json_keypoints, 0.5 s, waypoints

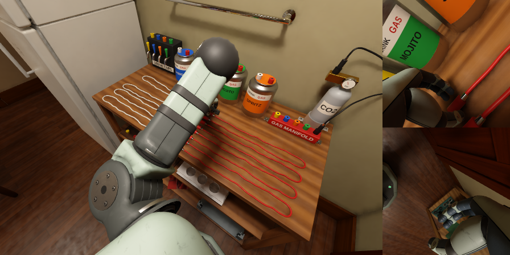R 108 -429 253, -48 69 -53, -21 -68 -70, 26, tips 13 20 104, 20 58 105, 5 59 105, -8 34 56. L 530 446 23, 0 5 -100, -96 -27 -1, 26, tips 13 -20 105, 20 -59 105, 6 -58 105, -8 -34 55. Base. Head 52 50. Camera 101 61 582, 40 50 -77, 78 -62 0
{"right": {"points": [166.2, -512.1, 317.2, 112.9, -413.2, 269.3, 103.4, -444.5, 237.2], "thumb": [12.8, 20.1, 104.4], "index": [19.9, 58.4, 105.3], "middle": [5.1, 58.6, 105.5], "ring": [-8.4, 33.8, 55.7]}, "left": {"points": [530.8, 439.9, 142.5, 507.9, 439.5, 22.4, 552.6, 451.9, 22.8], "thumb": [12.6, -19.6, 104.6], "index": [19.6, -58.8, 105.1], "middle": [5.5, -58.4, 105.4], "ring": [-8.3, -33.7, 55.1]}, "base": [0.0, 0.0, 0.000], "head": [0.900, 0.873]}

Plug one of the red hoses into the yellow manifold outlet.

{"right": {"points": [166.1, -512.4, 317.2, 112.6, -413.7, 268.9, 102.9, -445.3, 237.0], "thumb": [12.5, 20.0, 104.4], "index": [20.1, 58.2, 105.5], "middle": [5.1, 58.8, 105.5], "ring": [-8.4, 33.7, 55.4]}, "left": {"points": [530.8, 439.9, 130.5, 507.9, 439.4, 10.4, 552.7, 452.0, 10.8], "thumb": [12.6, -19.7, 104.6], "index": [20.4, -58.8, 105.5], "middle": [5.5, -58.3, 105.4], "ring": [-8.3, -33.8, 54.8]}, "base": [0.0, 0.0, 0.001]}
